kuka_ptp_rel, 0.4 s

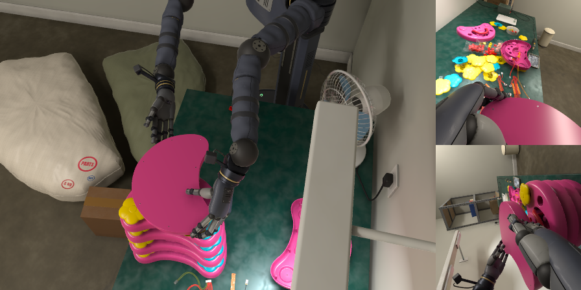R joints 79 -11 -103 40 -129 -23 -2, 655 288 368, -6 87 49, 72 38 -58, 28, tips 55 104 75, 26 141 100, 3 153 102, -18 145 98, -40 122 85. L joints 97 13 107 44 -69 -47 16, 747 578 324, 62 -40 -67, -37 -91 20, 96, tips 15 12 123, 21 -106 124, 4 -106 125, -13 -107 122, -28 -104 102. Torso joints 717. Camera 883 983 1303, -26 -48 -84, -85 52 -3

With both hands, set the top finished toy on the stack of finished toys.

R: PTP_REL {A1 -0.59, A2 0.18, A3 0.52, A4 0.26, A5 -0.39, A6 0.03, A7 -0.61}
R: GRIP(14.0)
R: SET_middle({middle_x 1.1, middle_y 0.4, middle_z 0.5})
L: PTP_REL {A1 -0.13, A2 -0.44, A3 0.32, A4 1.07, A5 0.76, A6 0.17, A7 -1.12}
L: GRIP(88.6)
L: SET_index({index_x -0.2, index_y 1.0, index_z -0.3})
L: SET_middle({middle_x 0.0, middle_y -1.0, middle_z 0.8})
SET_torso({t1 -22.8})
